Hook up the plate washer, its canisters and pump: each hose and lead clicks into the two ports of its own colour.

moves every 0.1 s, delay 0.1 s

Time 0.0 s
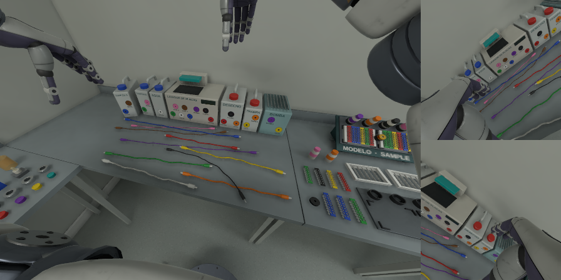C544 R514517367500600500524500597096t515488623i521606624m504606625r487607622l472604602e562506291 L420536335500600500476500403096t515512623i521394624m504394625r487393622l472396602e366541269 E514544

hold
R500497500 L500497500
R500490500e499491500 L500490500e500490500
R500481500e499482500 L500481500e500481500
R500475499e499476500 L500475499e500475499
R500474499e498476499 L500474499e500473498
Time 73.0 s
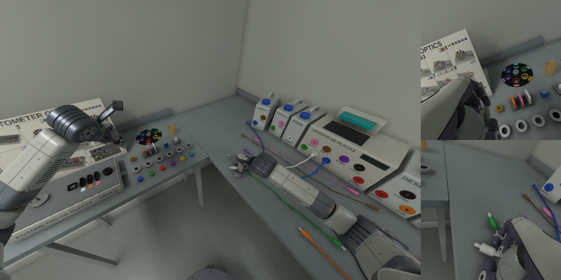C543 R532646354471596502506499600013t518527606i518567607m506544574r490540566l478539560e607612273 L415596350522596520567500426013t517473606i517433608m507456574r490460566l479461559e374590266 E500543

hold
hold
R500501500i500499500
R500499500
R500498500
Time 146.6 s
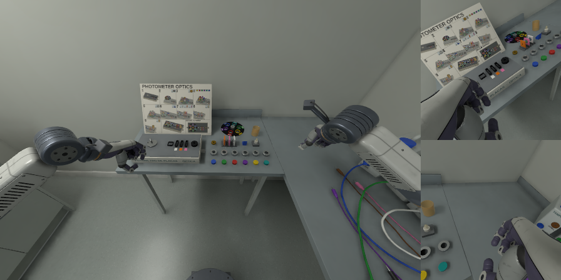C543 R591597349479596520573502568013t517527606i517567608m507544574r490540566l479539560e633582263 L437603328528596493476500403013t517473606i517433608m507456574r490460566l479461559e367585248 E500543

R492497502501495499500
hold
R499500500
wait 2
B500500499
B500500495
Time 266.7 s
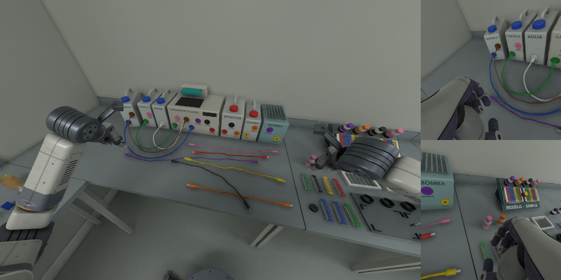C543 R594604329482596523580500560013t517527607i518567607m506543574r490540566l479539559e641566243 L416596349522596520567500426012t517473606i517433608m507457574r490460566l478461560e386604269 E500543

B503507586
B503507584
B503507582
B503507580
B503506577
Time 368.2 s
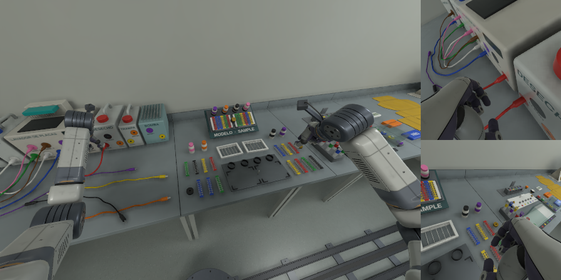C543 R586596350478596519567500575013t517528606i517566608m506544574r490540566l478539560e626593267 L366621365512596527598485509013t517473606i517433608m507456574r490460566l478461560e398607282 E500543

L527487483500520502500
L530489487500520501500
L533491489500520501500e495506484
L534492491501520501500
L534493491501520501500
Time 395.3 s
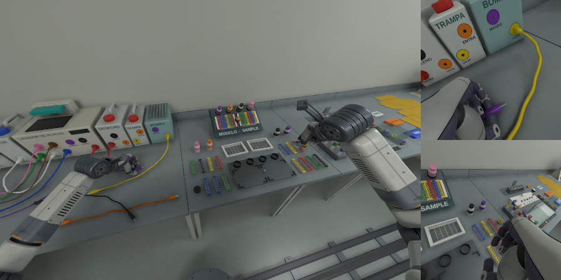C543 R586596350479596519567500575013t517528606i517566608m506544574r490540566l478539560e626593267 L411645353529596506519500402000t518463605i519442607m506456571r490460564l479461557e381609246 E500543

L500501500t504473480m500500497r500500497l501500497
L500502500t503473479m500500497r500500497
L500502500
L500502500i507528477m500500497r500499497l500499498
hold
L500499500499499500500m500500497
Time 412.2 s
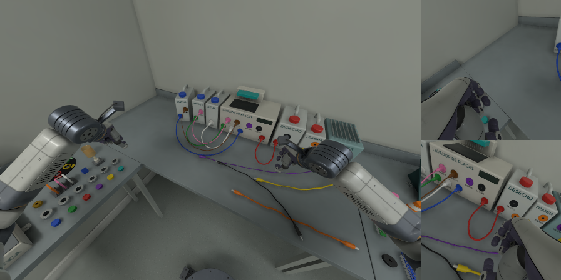C543 R567614336473596512542500591013t517528606i517566608m506544574r490540566l478539560e626600256 L416596349521596520567500426013t517473606i517433607m507457574r490460566l479461559e374590266 E500543

R500545499
R500539499
R500528500
R500518500
R500508500
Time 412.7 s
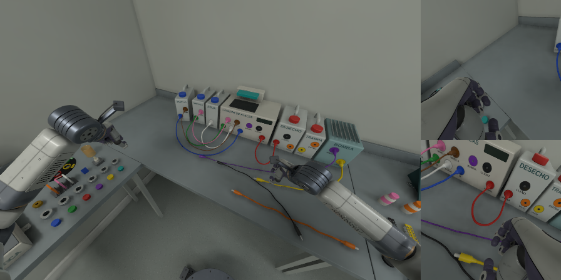C543 R567633336473596512542500591013t517528606i517566608m506544574r490540566l478539560e625605247 L416596349521596520567500426013t517473606i517433607m507457574r490460566l479461559e374590266 E500543

hold
hold
hold
R496504501500497500500t500503499i500497499
R492508502500495500500t501511496i502490495m500500498r500500498l501501498
R486515503500493500500t501505498i501495498m500500499r500500499l501500499
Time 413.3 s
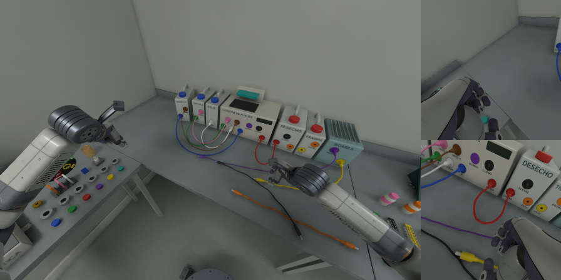C543 R566635336473596512540500592011t517529606i518565607m506544574r490540566l478539560e624606246 L416596349521596520567500426013t517473606i517433607m507457574r490460566l479461559e374590266 E500543

R483519503500491500500t502511496i502490496m500500497r500500498l501500498
R485520503500492500500t500498502i500500502m500500501r500500501l500500501
R490518502500494500500t501504499i501494499m500500499r500500499l500500499
R495513501t499493503i498507503m500500502r500500502l500500501
R498509500l500500501
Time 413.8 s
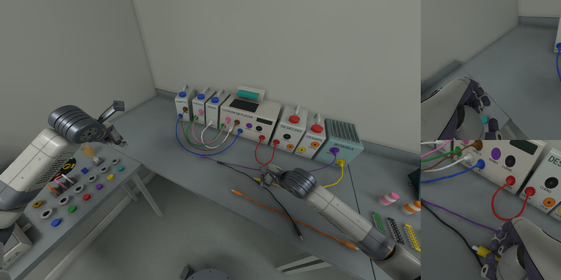C543 R559644337472596508528500596000t518537604i519556605m507544572r490540565l479539558e621609247 L416596349521596520567500426013t517473606i517433607m507457574r490460566l479461559e374590266 E500543

Rt499493504i498508504
Rt500497502i499506504
Ri500501501
hold
Rt500500499
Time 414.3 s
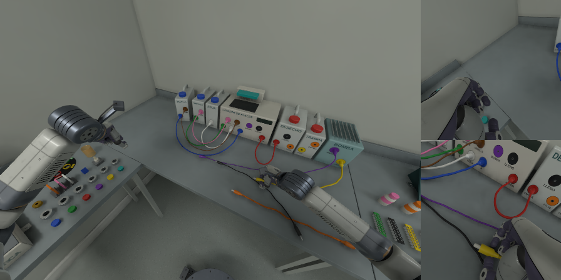C543 R559645337472596508528500596009t518530607i518564609m507544574r490540566l478539560e620610246 L416596349521596520567500426013t517473606i517433607m507457574r490460566l479461559e374590266 E500543

Ri500499499
Rt500505500i501494500
hold
hold
R500501500t500503498i501495497r500500499
R500501500t502515490i503483489m500500498r500500497l501500498
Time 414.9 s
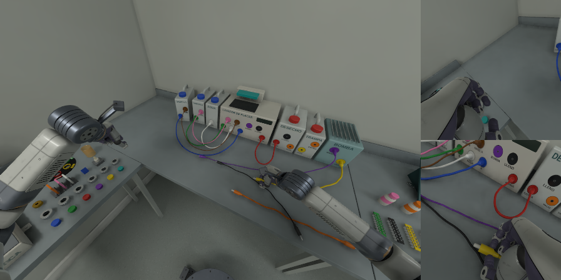C543 R559645337472596508528500596003t518534607i519560609m507544574r490540566l478539560e620610247 L416596349521596520567500426013t517473606i517433607m507457574r490460566l479461559e374590266 E500543

Rt504526480i506475479m500500497
Rt504529478i506474477m500500497r500500497l501500497
Ri507472477m500500497r500500497
R500501500t504529478m500500497r500500497l501500497
R500502500i507471476m500500497r500500497
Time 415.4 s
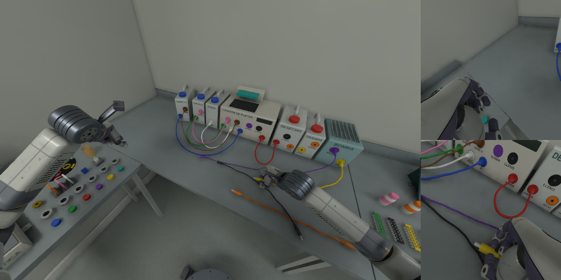C543 R559645337472596508528500596001t518536606i518559608m507544571r490540562l479539557e620610246 L416596349521596520567500426013t517473606i517433607m507457574r490460566l479461559e374590266 E500543

Rm500500497r500500497l500500498
Rm500500497l500500498
R500501500i508470475m500500497r500501497l500500498
R501495500
R502486501m500501497l500501499e506493505
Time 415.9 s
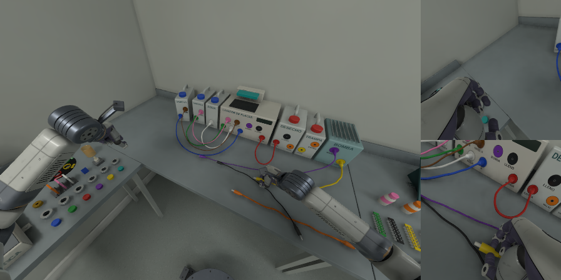C543 R559646337472596508528500596000t518537606i518560608m507544566r490540559l479539553e620610246 L416596350521596520567500426013t517473606i517433607m507457574r490460566l479461559e374590266 E500543

R506475502e510487507
R511467503r499501499l500501499
R520464505500501500500
R527465507499502500500
R532474509498505501500r500502499l500501499
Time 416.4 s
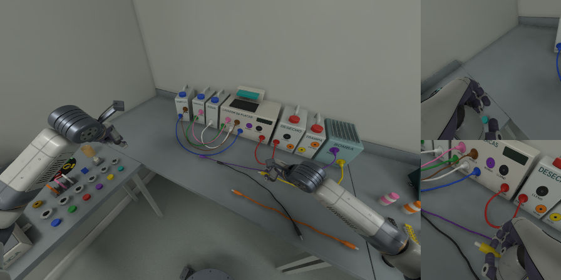C543 R563633338472596508529500596000t518537606i518560608m507545563r490541557l478541552e625604249 L416596349521596520567500426013t517473606i517433607m507457574r490460566l479461559e374590266 E500543

R532483509496508501500
R527492507494512502500
R521495506493516502500
R518498505493518503500
R516499505493518503500
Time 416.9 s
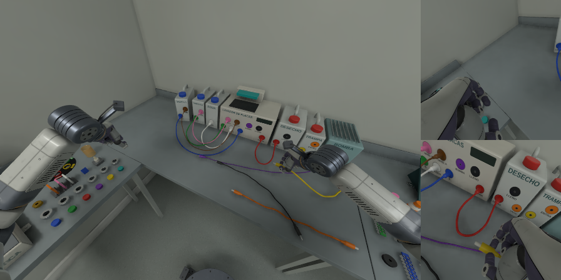C543 R577625342470595506544508589000t518537606i518560608m507545563r490543556l478541551e629597251 L416596349521596520567500426013t517473606i517433607m507457574r490460566l479461559e374590266 E500543

R515500504493518504500
R515499504493518505500
R515499503493519505500
R515499503494519505500
R515499504494518505500
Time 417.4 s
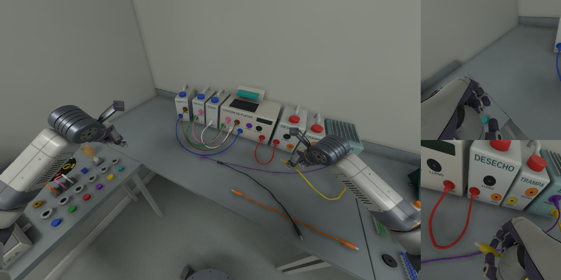C543 R585624344465593505569523569000t518537606i518560608m507545563r490543556l478541551e626600256 L416596349521596520567500426013t517473606i517433607m507457574r490460566l479461559e374590266 E500543

R516499504495518506500
R515500504495518507500
R515501503495518507500
R515500504496518507500
R515501504496519507500
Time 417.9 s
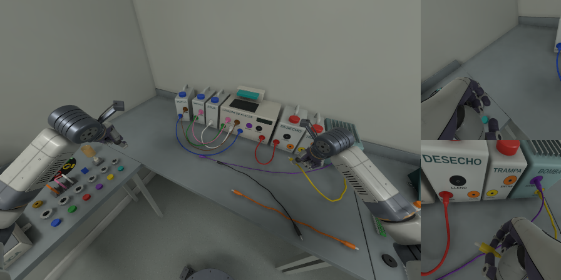C543 R592624346456590509583536542000t518537606i518560608m507545563r490543556l478541551e624602259 L416596349521596520567500426013t517473606i517433607m507457574r490460566l479461559e374590266 E500543

R515502504497518507500e498501503
R515503504497518507500e499500502
R514504504498518508500e504495500
R513504505499519508500e504495499
R513506505499518508500t503527479i508470474
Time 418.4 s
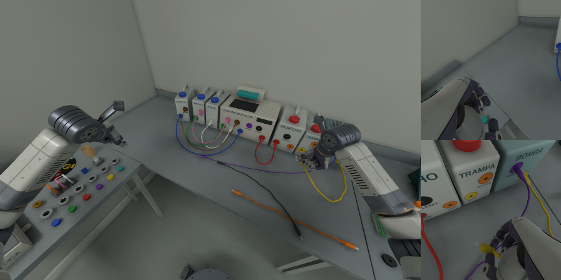C543 R599625348449584520586549512000t518537606i518560608m507545563r490543556l478541551e623602261 L416596349521596520567500426013t517473606i517433607m507457574r490460566l479461559e374590266 E500543

R511507505500518508500
R509510505500518508500
R508510506501519508500
R506512506501518508500
R506513506501518508500
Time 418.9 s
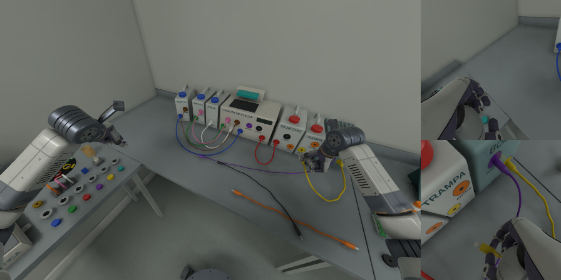C543 R605629352447576536577561485000t518537606i518560608m507545563r490543556l478541551e621604260 L416596349521596520567500426013t517473606i517433607m507457574r490460566l479461559e374590266 E500543

R505513507502515507500
R504512507502513505500
R503511506501509503500
R502508504501506502500
R501505503t505529476
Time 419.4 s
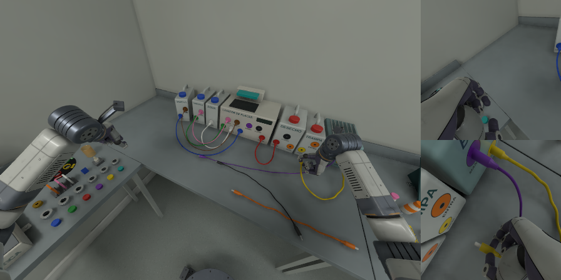C543 R607635355450570551565570469000t518537606i518560608m507545563r490543556l478541551e617609260 L416596349521596520567500426013t517473606i517433607m507457574r490460566l479461559e374590266 E500543

hold
R500500500500500500500
hold
hold
R503499504
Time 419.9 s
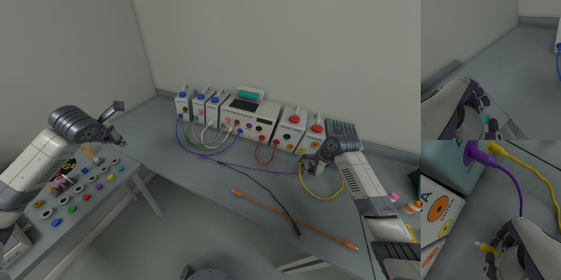C543 R607636356450569553563571468000t518537606i518560608m507545563r490543556l478541551e616610260 L416596349521596520567500426013t517473606i517433607m507457574r490460566l479461559e374590266 E500543

R505498510501500499500
R509498517503500499500
R512498522503500499500
R512498523502500499500
R511497522502501499500
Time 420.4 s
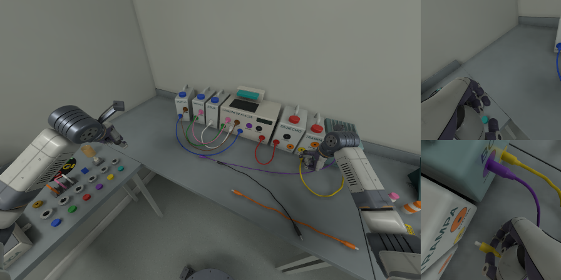C543 R612635363451568555564571470000t518537606i518560608m507545563r490543556l478541551e616609264 L416596349521596520567500426013t517473606i517433607m507457574r490460566l479461559e374590266 E500543

R508499517
R506499512500501500500
R504499507
R503499505499501500500
R503499504500501500500
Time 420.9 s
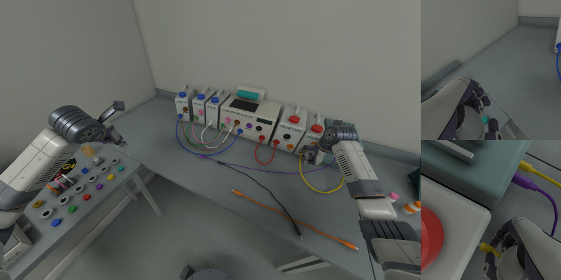C543 R615635370451568555564571470000t518538606i518561608m507545563r490543556l478541551e614607271 L416596350521596520567500426013t517473606i517433607m507457574r490460566l479461559e374590266 E500543

R502499503
hold
hold
hold
hold
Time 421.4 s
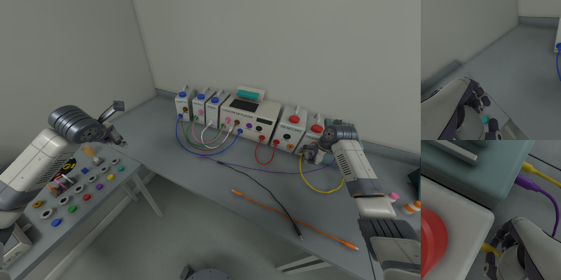C543 R615635371452568556564571469000t518538606i518561608m507545563r490543556l478541551e614606272 L416596350521596520567500426013t517473606i517433607m507457574r490460566l479461559e374590266 E500543

R502499503498500496500
R503498505494501490500
R503498507491502486500
R502498507490503484500
R501498507490504483500
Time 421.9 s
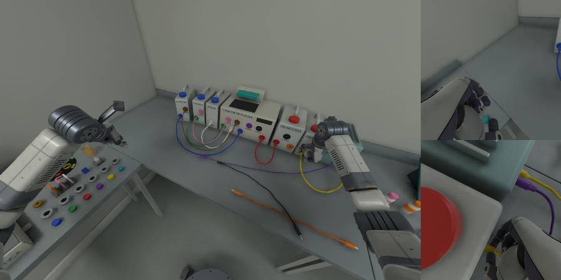C543 R616635372462578549572558462000t517538605i518561608m507545563r490543556l478541551e613604277 L416596350521596520567500426013t517473606i517433607m507457574r490460566l479461559e375590266 E500543

R501499507490504483500
R502499507494503490500t506527478i508467474
R503498506501502503500
R504499504506501513500
R505499504509500517500
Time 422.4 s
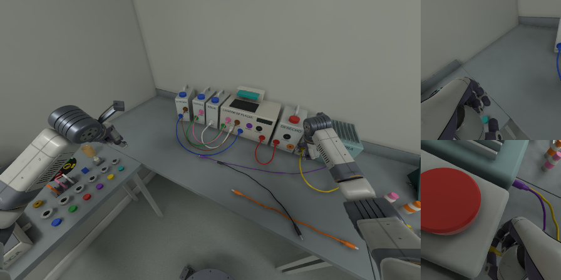C543 R616635372475586544576546453000t516539605i518562608m507545563r490543556l478541551e610602283 L416596350521596520567500426013t517473606i517433607m507457574r490460566l479461559e375590266 E500543

R505499504510500517500
R505498504510500517500
hold
R503498504499500498500
R502498505494500488500
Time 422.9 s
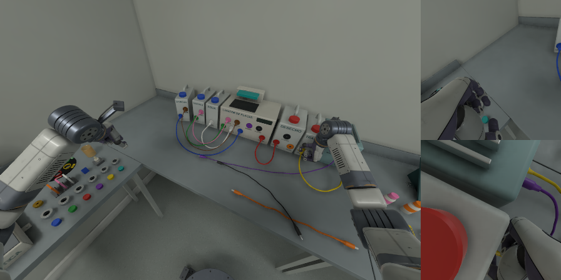C543 R616635373456572553563567460000t516539606i518562609m507545563r490543556l478541551e611605278 L416596350521596520567500426013t517473606i517433607m507457574r490460566l479461559e374590266 E500543

R502498506492500483500
R502498506491500482500
R502498506491500482500
R503498506
R504498506502499502500
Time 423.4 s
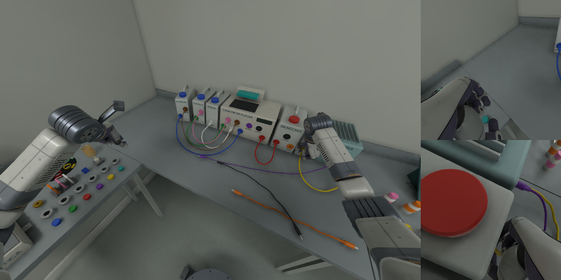C543 R616635373478588542577541452000t516540605i518563609m507545563r490543556l478541551e609601284 L416596350521596520567500426013t517473606i517433607m507457574r490460566l479461559e374590266 E500543

R505498506507499512500
R505498505510500517500
R505498505510500517500
R505498505510500517500
hold
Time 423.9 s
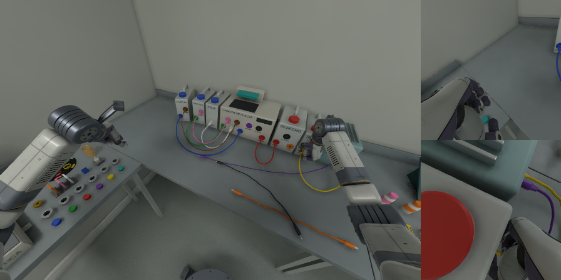C543 R616635373461577551566562458000t515540606i518563608m507545563r490543556l478541551e610603281 L416596350521596520567500426013t517473606i517433607m507457574r490460566l479461559e374590266 E500543

R503498506500499498500
R502498507494499488500
R502498507492500483500
R502498507492500483500
R502498507491499482500
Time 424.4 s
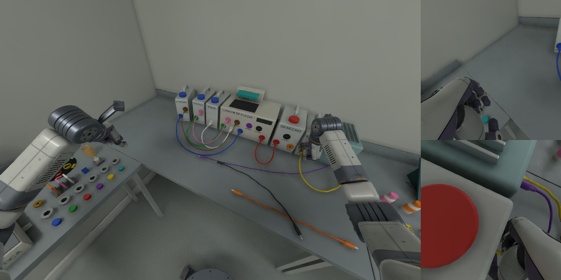C543 R617635373469583547572553455000t515540605i518563609m507545563r490543556l478541551e610603282 L416596350521596520567500426013t517473606i517433607m507457574r490460566l479461559e375590266 E500543

R503499507495499489500
R503498506502500502500
R504498506507500513500
R505498506509500517500
R505498506510499517500
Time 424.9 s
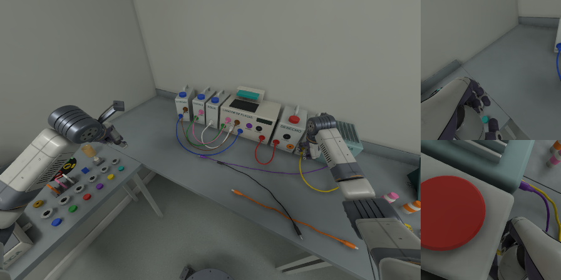C543 R616635374470584546573551454000t514540605i518563609m507545563r490543556l478541551e609602284 L416596350521596520567500426013t517473606i517433607m507457574r490460566l479461559e374590266 E500543

R505498506511499517500
R504498505509500514500
hold
hold
hold
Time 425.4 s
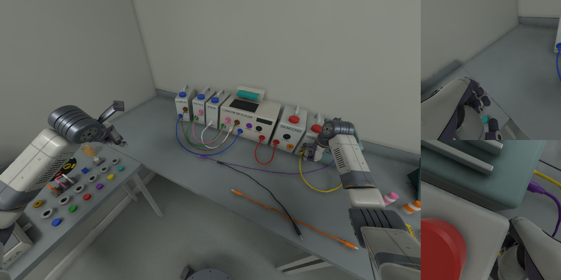C543 R616635374454570555560570461000t514540605i518563608m507545563r490543556l478541551e610605278 L416596350521596520567500426013t517473606i517433607m507457574r490460566l479461559e374590266 E500543

R503498507498499494500
R503498507495499489500
R504498507499500496500
R505498507504500506500
R505498506502500502500
